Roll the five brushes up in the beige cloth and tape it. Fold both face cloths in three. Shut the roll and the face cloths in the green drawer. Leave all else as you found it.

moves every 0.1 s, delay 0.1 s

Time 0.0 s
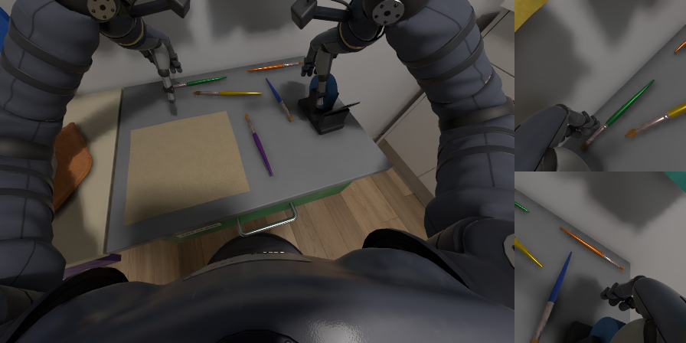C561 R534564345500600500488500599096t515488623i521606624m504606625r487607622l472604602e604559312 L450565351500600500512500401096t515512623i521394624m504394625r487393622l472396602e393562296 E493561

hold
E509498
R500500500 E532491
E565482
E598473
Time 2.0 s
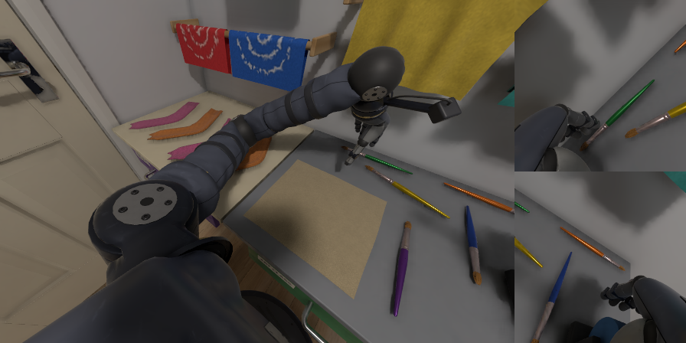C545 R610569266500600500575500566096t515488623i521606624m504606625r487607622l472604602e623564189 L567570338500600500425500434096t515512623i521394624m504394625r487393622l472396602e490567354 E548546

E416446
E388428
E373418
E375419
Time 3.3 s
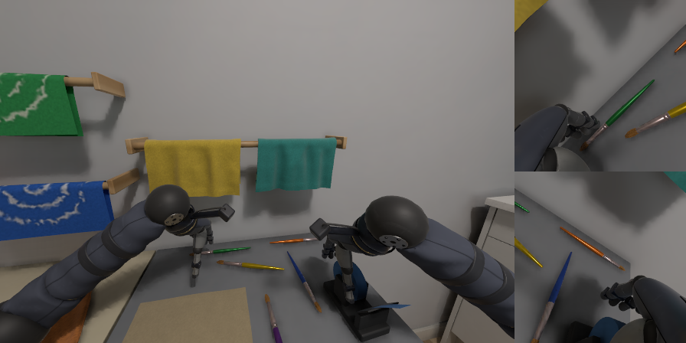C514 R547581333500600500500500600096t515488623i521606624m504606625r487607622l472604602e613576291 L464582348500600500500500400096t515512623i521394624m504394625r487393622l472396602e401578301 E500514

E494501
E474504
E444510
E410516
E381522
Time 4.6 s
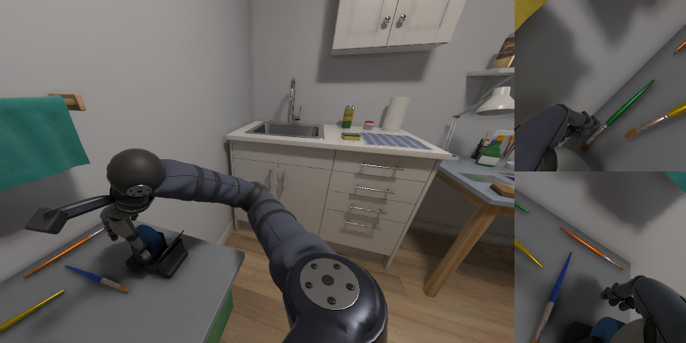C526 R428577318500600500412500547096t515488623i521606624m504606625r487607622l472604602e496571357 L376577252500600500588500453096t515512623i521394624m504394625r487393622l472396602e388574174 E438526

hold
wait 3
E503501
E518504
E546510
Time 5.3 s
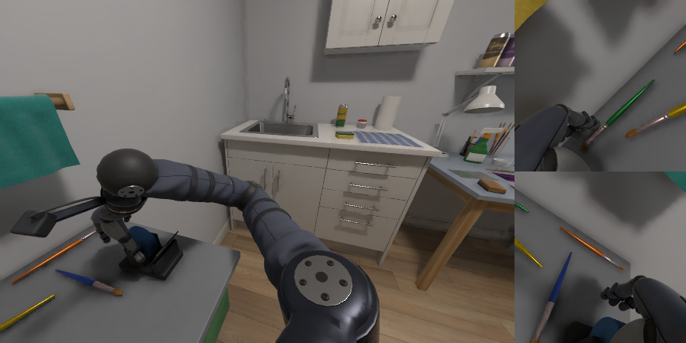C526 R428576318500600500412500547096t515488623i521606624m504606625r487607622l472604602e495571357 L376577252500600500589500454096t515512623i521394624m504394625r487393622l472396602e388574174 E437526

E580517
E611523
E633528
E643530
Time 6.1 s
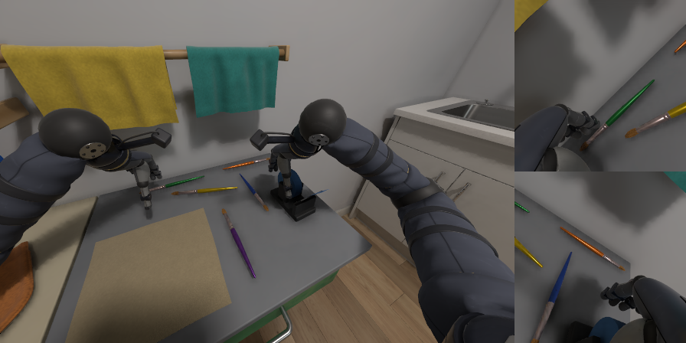C537 R530572341500600500485500599096t515488623i521606624m504606625r487607622l472604602e602567310 L446573343500600500515500401096t515512623i521394624m504394625r487393622l472396602e391570287 E491537

hold
hold
hold
hold
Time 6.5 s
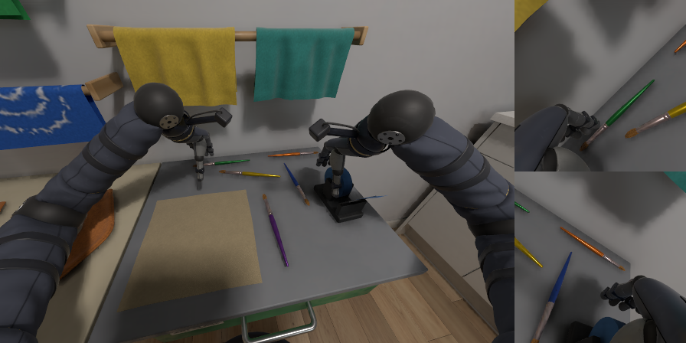C539 R547571335500600500500500600096t515488623i521606624m504606625r487607622l472604602e613566293 L464572350500600500500500400096t515512623i521394624m504394625r487393622l472396602e401569304 E500539

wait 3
R500499500
R500497500e500497500 Le499499499
R500494500e500494500 Le498498498
R500491499e500491500 Le497497497
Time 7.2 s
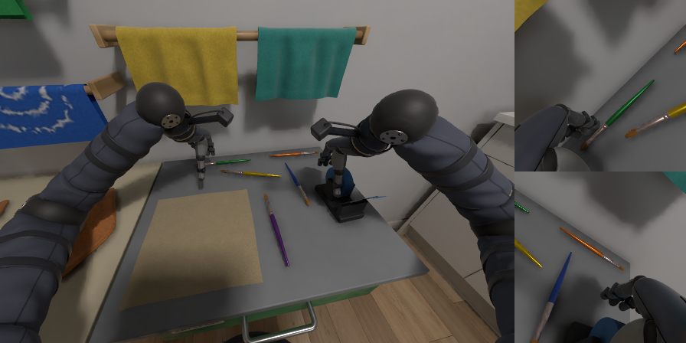C539 R547571335500600500501500600096t515488623i521606624m504606625r487607622l472604602e613566293 L464573351500600500499500400096t515512623i521394624m504394625r487393622l472396602e401569303 E500539

R500489499e500489500 L500501500e497496496
R500486500e500486500 Le497495496
R500485500e500484500 L500501499e496494495
R500483500e500483500 Le496492494
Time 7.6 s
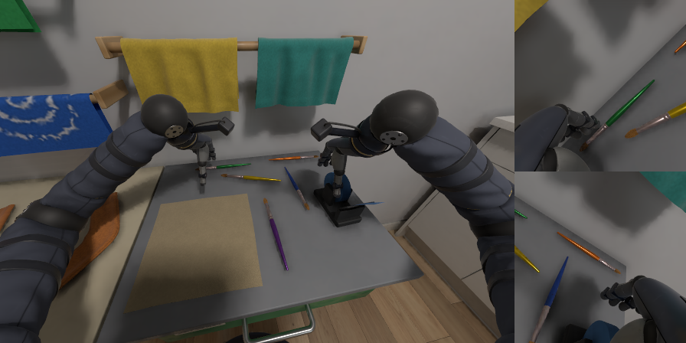C539 R547571335500600500501500600096t515488623i521606624m504606625r487607622l472604602e613565293 L464578351500600500499500400096t515512623i521394624m504394625r487393622l472396602e399572302 E500539

R500481500e500481500 Le496491494
R500480500e500480500 Le496491494
R500479500e500479500 Le496491494
R500478500e500479500 Le496490493
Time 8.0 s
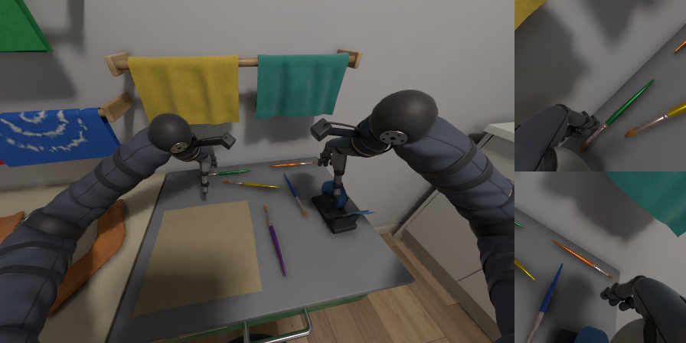C539 R547571335500600500501500600096t515488623i521606624m504606625r487607622l472604602e613565293 L464587350500600500500500400096t515512623i521394624m504394625r487393622l472396602e398576299 E500539

R500478500e500479500 Le496490493
R500479500e500479500 Le496490493
R500479499e500479500 Le497490493
R500480500e500479500 Le497489493
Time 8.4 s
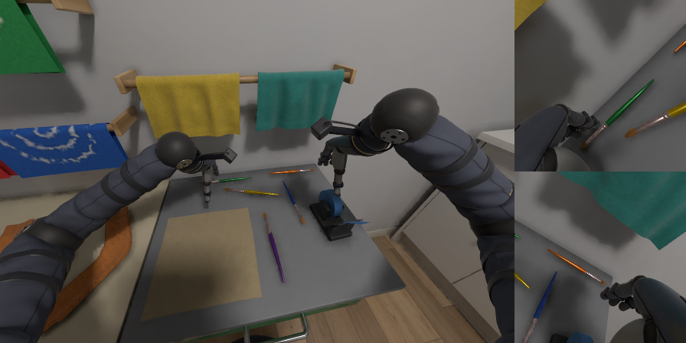C539 R547571335500600500501500600096t515488623i521606624m504606625r487607622l472604602e613565293 L464596350500600500500500400096t515512623i521394624m504394625r487393622l472396602e396581296 E500539

R500481500e501480499 Le497488493
R500483500e501482499 Le497489494
R500484500e500484500 Le498491495
R500486500e500486500 L500499500e498492496
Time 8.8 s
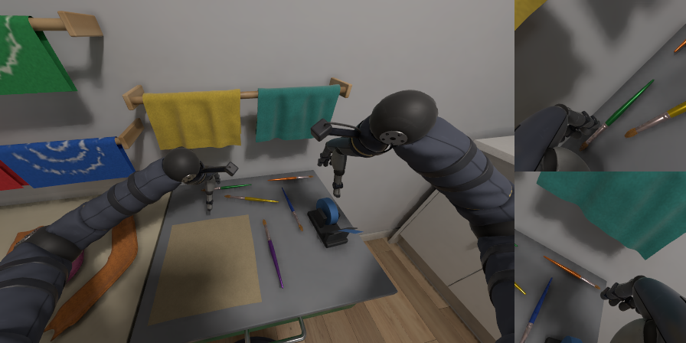C539 R547572335500600500501500600096t515488623i521606624m504606625r487607622l472604602e613566293 L464605350500600500499500400096t515512623i521394624m504394625r487393622l472396602e395585294 E500539

R500488500e500488500 Le499493496
R500491499e500491500
R500494499e500494500
R500496500
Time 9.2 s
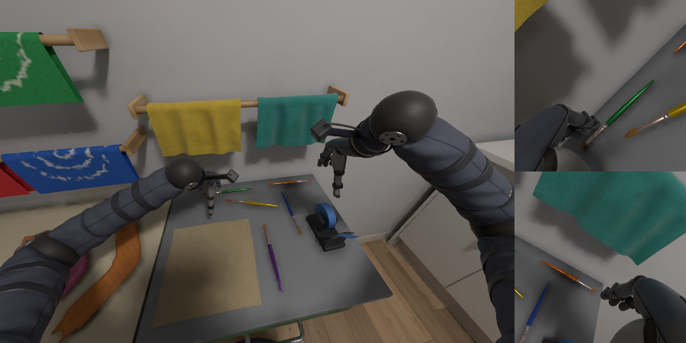C539 R547572335500600500501500600096t515488623i521606624m504606625r487607622l472604602e613566293 L464609350500600500499500400096t515512623i521394624m504394625r487393622l472396602e395587293 E500539

hold
hold
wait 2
Li499500500m500505500r500501500
Li497500500m500529496r500518501l500505503
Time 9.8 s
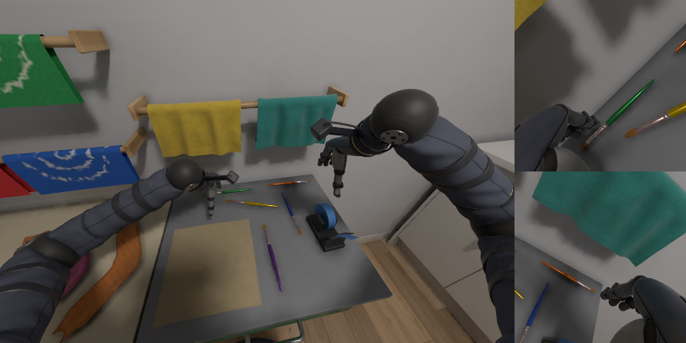C539 R547571335500600500501500600096t515488623i521606624m504606625r487607622l472604602e613566293 L464609350500600500500500400096t515512623i521394624m504395625r487393622l472396602e395588293 E500539

Li496500500m501553477r501547490l503533506
Li495500500m502552460r502562461l507560489
Lm502530456r502543450l507556460
Lr501516459l502528455
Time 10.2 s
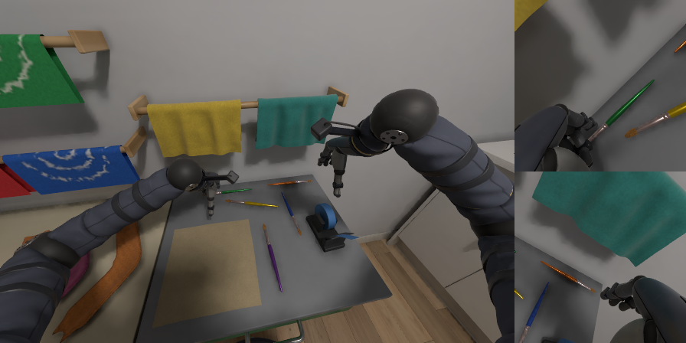C539 R547571335500600500501500600096t515488623i521606624m504606625r487607622l472604602e613566293 L464609350500600500500500400072t515512623i515395624m506455586r489458586l478457590e395588293 E500539

Lm500501489r501502481
Lm500500497l500498491
Lr500500498l501500496
Rm500497500 Lr500500499l501500498
Ri498500500m500480498r500487501l500497502
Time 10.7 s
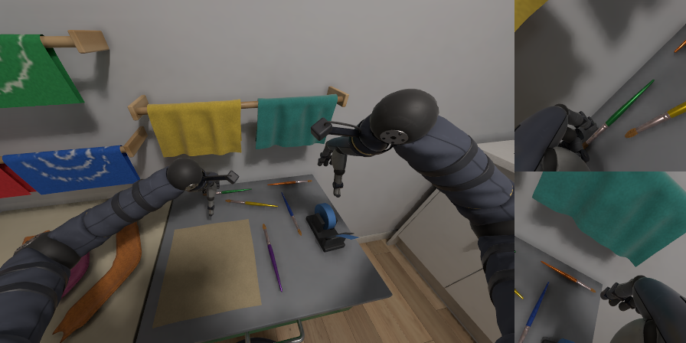C539 R547571335500600500501500600096t515488623i521606624m504606625r487607622l472604602e613566293 L464609350500600500500500400072t515512623i515395624m506456575r490460567l478461562e395588293 E500539

Ri496500500m501453483r500460494l502476507 Ll500500499
Ri495500500m502445459r502440468l506444494
Rm502462455r503451451l507440465
Ri498500500m501486469r503477455l504464454
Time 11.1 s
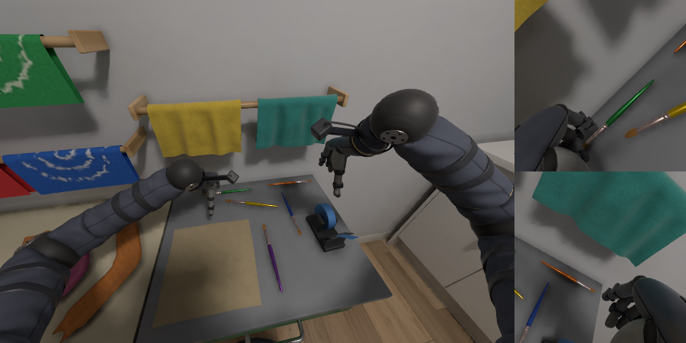C539 R547571335500600500501500600075t515488623i517605624m505550596r488551602l476559604e613566293 L464609350500600500500500400072t515512623i515395624m506456575r490460566l478461560e395588293 E500539

Rl501492468
Rm500500496r500500492l500501486
Rr500500497
hold
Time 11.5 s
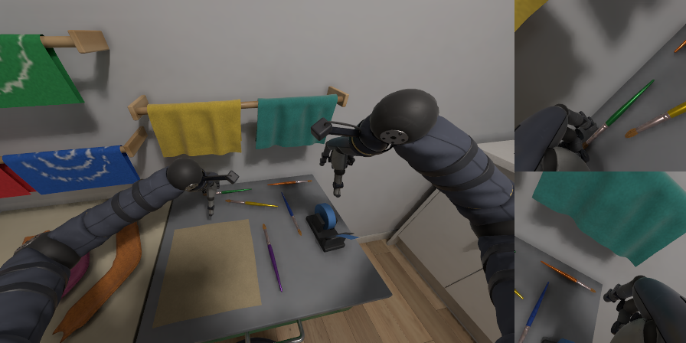C539 R547571335500600500501500600072t515488623i515605624m506544575r490540568l478539562e613566293 L464609350500600500500500400072t515512623i515395624m506456575r490460566l478461560e395588293 E500539

hold
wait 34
R500503502t500507502i500493502 Lt500493502i500513502
R499506504t500512501i500489501e504498497 L500500501t500488501i500517498
R498511508500499500500i500488501e506495495 L500500502500499500500t500489501i500515496
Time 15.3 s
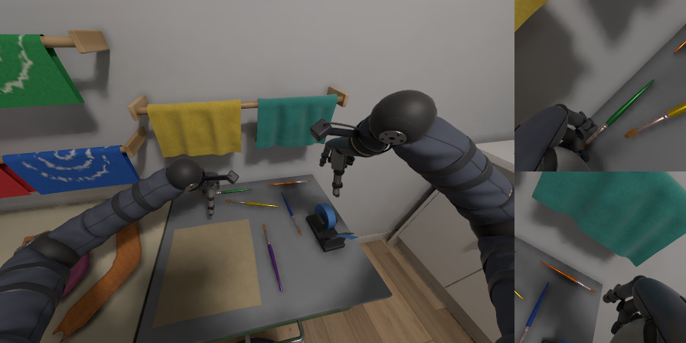C539 R547573336500600500501500600062t515494625i515598626m506544575r490540566l478539560e613566293 L464609351500600500500500400059t515506625i515407625m506456575r490460566l478461560e395588293 E500539

R497515511500498500500t500510499i500488495e507494494 L501501502t500490499i500512486
R496519513t500509494i500488487e506496495 L501501502500499500500t500491494i501512485
R496520514500498500500t500512487i500488483 L501501502500499500500t500489488i501510489
R497520514t501511484i501490488 L501501502500498500500t500489484i501510496
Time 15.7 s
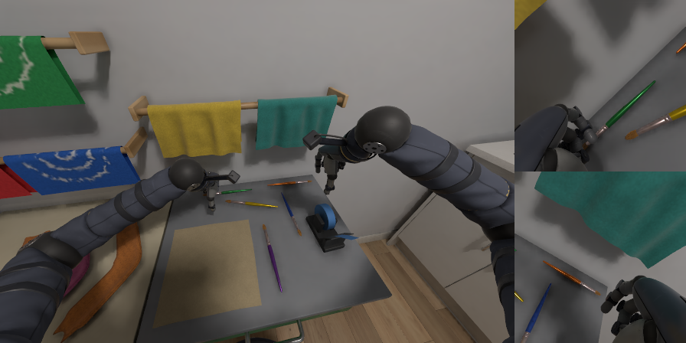C539 R545581341500600500498500600038t515509619i516580613m506544575r490540566l478539560e615565291 L465610352500600500501500400036t516491619i516424608m506456575r490460566l478461560e396588293 E500539

R496520514501498500500t501510488i501490495 L501501502t501489487i501506499
R496520514t501512494i501490499 L501501502500499500500t501489493i501505499
R496520514500498500500t501510498i501495500 L501501502500499500500t501490498i501505500
R496520514500498501500t501509499i501495500 L502501503500499500500t500497500i500502500
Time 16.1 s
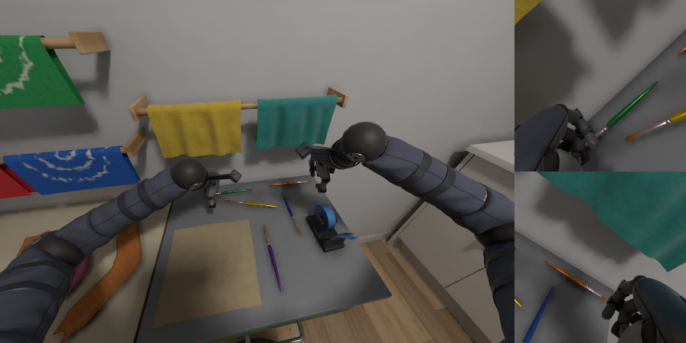C539 R544589348501600500495500600019t517523607i517569608m506544574r490540566l478539560e614569291 L465611352500600500503500400019t517477606i517431607m506456575r490460566l478461560e397588294 E500539

R497520515t500500499i501496498m500500499r500501499l500501499 L502502504500498500500t500497499i501506498m500500498r500499498l501500498
R498519515501498500500t499496500i500497500m500499500 L502502505t500499500i500501500m500501500r500500499l501500500
R497519515t499500500m500499500 L501502506501498500500t501497500
R497519516500498500500t500503500m500500501 L501502507501498500500t500499499i500501500m500500501r500500501
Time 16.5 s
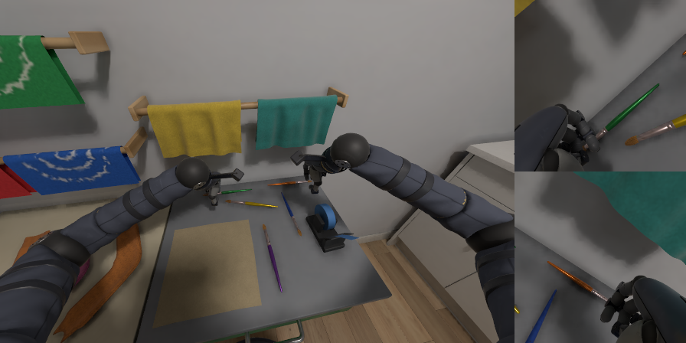C539 R542598354500600500493500600016t516523606i517566608m506543574r490541565l478539559e612573292 L466612355500600500506500400014t517474606i518434607m506457574r490460565l479461559e398589295 E500539

R498519516500498500500t501504500m500501500r500500501 L502503507500498500500t501493497i501507497m500500498r500500498l500500498
R498518516501498500500t501504499i501495498m500501499r500500499 L502503507500498500500t500498500i500502500m500499500r500500501l499500500
R498518516501498500500t501501500i500500499m500501500r500500501 L502503507500498500500t500495499i500504499m500500498r500500498l500500498
R498518516500498500500i500501500 L502503507500498500500t500502502i499496502m500500501r500500501l500500501
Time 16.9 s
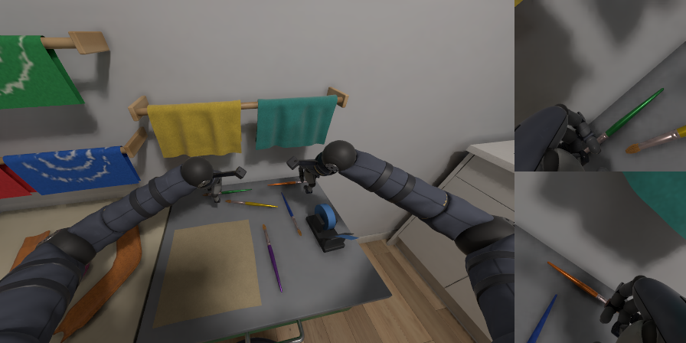C539 R542606362500600500489500599010t517528606i518563607m506544574r490541565l478539559e610576293 L467613358500600500509500400008t517470605i518438607m506457573r490460565l478461559e401589296 E500539

R497517517500498500500m500500501 L502503508500498500500t500502501m500500501
R497514518 L502504510500498500500
R498512519501499500500 L502505511500498500500
R497510519 L502506512
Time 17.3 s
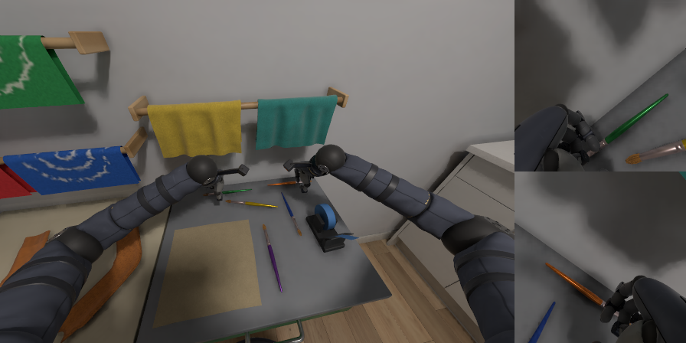C539 R540613369500600500487500599012t518528606i518566608m506544575r490541566l478539559e606579295 L468615362500600500512500401011t517472606i517434608m506457574r490460566l478461559e403590298 E500539

R498509520500499500500 L502506512501499500500
R497509521 L502506513
R497508521 L502506513500499500500
R497508519 L502505512500499500500
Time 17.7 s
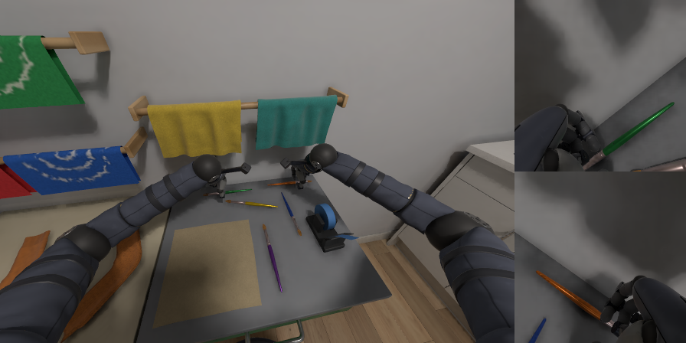C539 R539617378500600499486501599012t518528606i518566608m506544575r490541566l478539559e601579299 L469618368500600500513500401011t517472606i517434608m506457574r490460566l478461559e407590299 E500539

R498507517501499500500 L502505510500499500500
R499505513 L502504508
R499503508 L501502505
R499502504 L500501502
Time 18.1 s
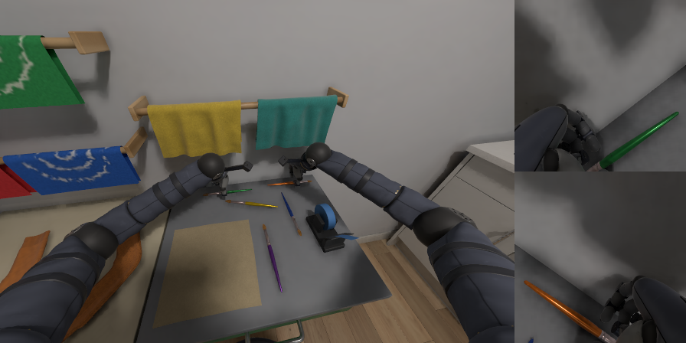C539 R539619384500600500485500599012t518528606i518564607m506544575r490541566l478539559e598580301 L469619371500600500514500401011t517472606i517434608m506457574r490460566l478461559e409591300 E500539

L500501501500499500500
Ri499503500
Ri499504501
hold
Ri499505501
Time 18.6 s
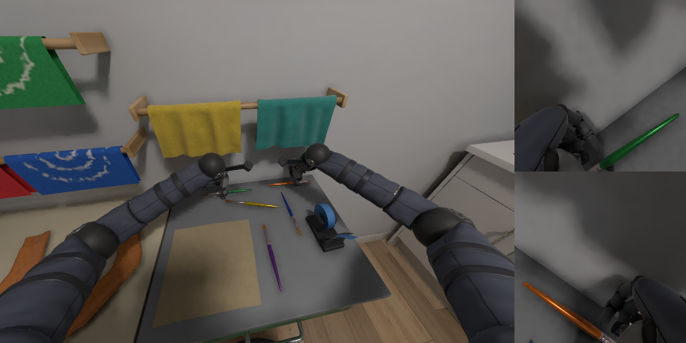C539 R538619385500600502485498599011t518528606i518564608m506544574r490541566l478539559e598580302 L469619372500600500515500401011t517472606i517434608m506457574r490460566l478461559e409591301 E500539

L499501502
Ri499505500 L499502502
Ri499506500
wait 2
R500500503i499506501
R500500502
R501500500i499506501 L500500499
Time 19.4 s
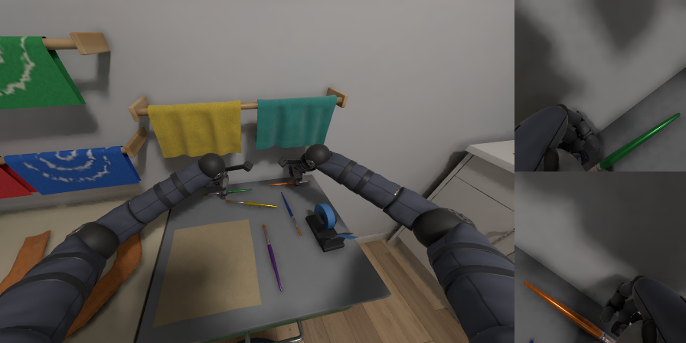C539 R538619384500600502485498599012t518528606i517565608m506544575r490541566l478539559e598580301 L469619372500600500515500401011t517472606i517434608m506457574r490460566l478461559e409591301 E500539

R501499497 L500500497
R502498493 L500500495
R502498492 L500499495
R501499492i500497500 L500498495
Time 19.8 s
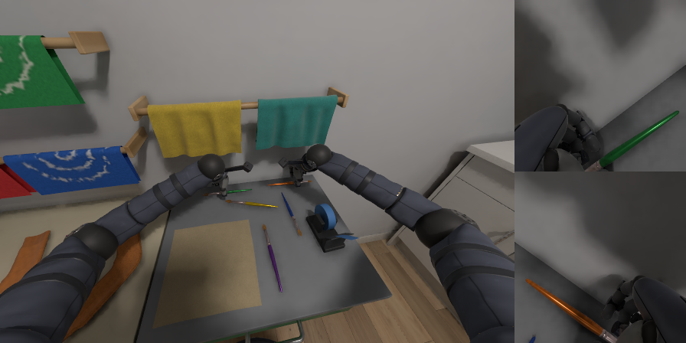C539 R539619382500600501485499599015t518528606i517571608m506544575r490541566l478539559e600580300 L469619370500600500515500401011t517472606i517434608m506457574r490460566l478461559e408591300 E500539

Ri501496499
R501500498i501496499
hold
hold
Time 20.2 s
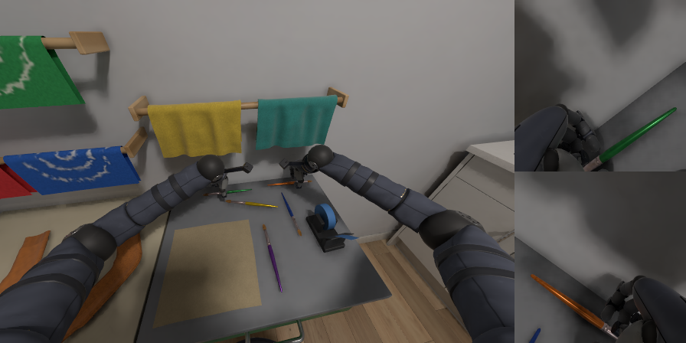C539 R539619380500600500485500599013t518527606i518567608m506544575r490541566l478539559e600580299 L469619369500600500515500401011t517472606i517434608m506457574r490460566l478461559e408591300 E500539

hold
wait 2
L500499499
hold
L500499499
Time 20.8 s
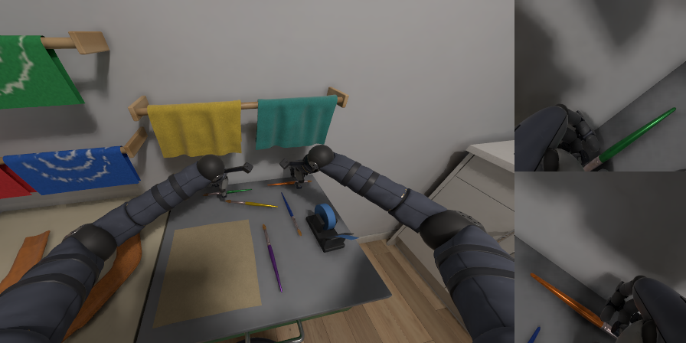C539 R540619380500600500485500599013t518527606i518567608m506544575r490541566l478539559e600580299 L469619369500600500515500401011t517472606i517434608m506457574r490460566l478461559e408591300 E500539

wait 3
Lt501503504i499496506
Lt501513514i498484515
Lt502527518i497470516
Lt498531512i499467508
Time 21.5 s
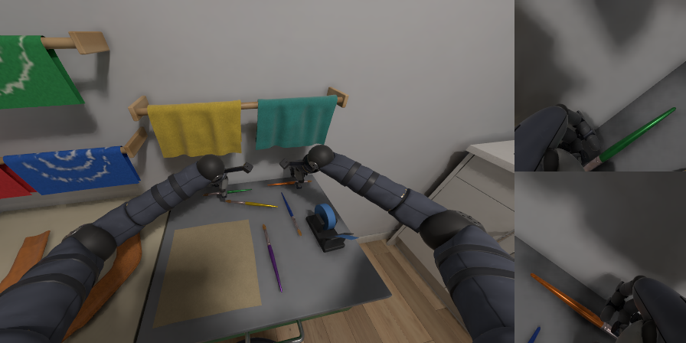C539 R539619380500600500485500599013t518527606i518567608m506544575r490541566l478539559e600580299 L469619369500600500515500401026t518480617i515423620m506457574r490460566l478461559e408591300 E500539

Lt497526502
Lt497514498i501491498
hold
Lt499503500
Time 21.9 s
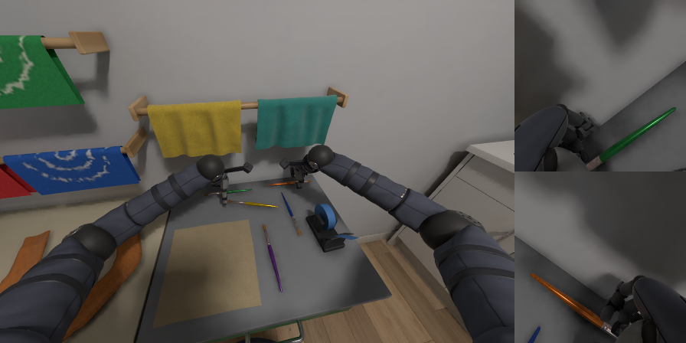C539 R539619380500600500485500599013t518527606i518567608m506544575r490541566l478539559e600580299 L469619369500600500515500401070t516511623i515395624m506457574r490460566l478461559e408591300 E500539

hold
Rt500498503i499503505
Rt500489513i497514515
Rt499475518i497529517
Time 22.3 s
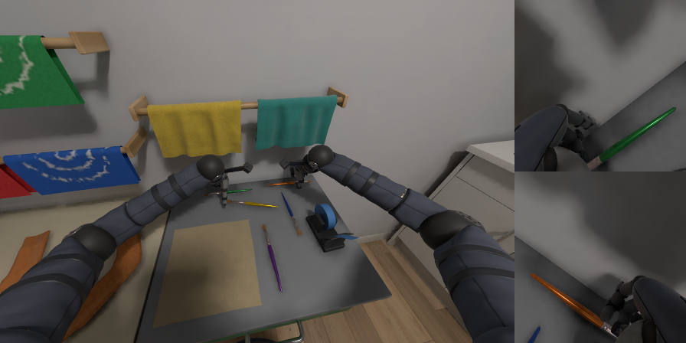C539 R539619380500600500485500599015t518526609i517569611m506544575r490541566l478539559e600580299 L469619369500600500515500401072t515513623i515394623m506457574r490460566l478461559e408591300 E500539

Rt498467512i499532509
Rt499474504i501519501
Rt498486499i501509498
Rt498494499
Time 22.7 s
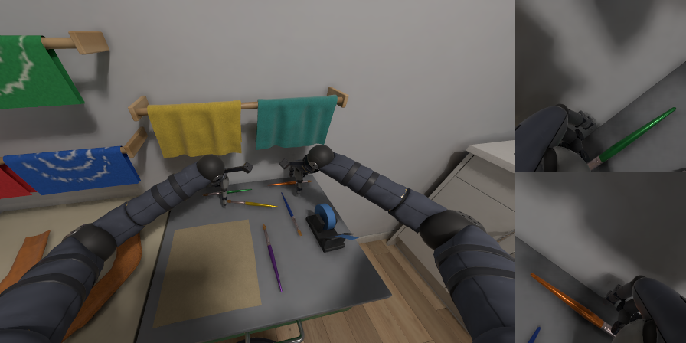C539 R539619380500600500485500599066t516492624i515602625m506544575r490541566l478539559e600580299 L469619369500600500515500401072t515512623i515394623m506457574r490460566l478461559e408591300 E500539

Rt499497499
Rt500503501i500497501 Lt500496501i500504501
Rt500512501i500485501 Lt500488502i500516502
Ri500485501 L500501500t500486501i500518501
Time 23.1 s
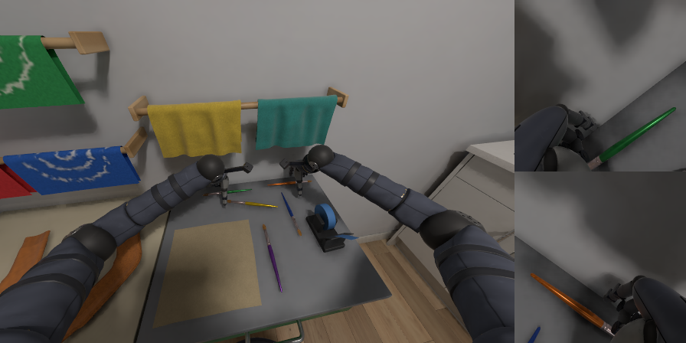C539 R539619380500600500485500599063t515493624i515599625m506544575r490541566l478539559e600580299 L469619369500600500515500401065t515508624i515401625m506457574r490460566l478461559e408591300 E500539

R500501500t500506501i500498501 Lt500488501i500514501
Rt500511501i500491501m500500498r500500498l501500499 Li500512500
Rt500504500i500497500m500499500r500500499l501500500 Li500513500
Rt500500499i500501499 Lt500498498i500511500
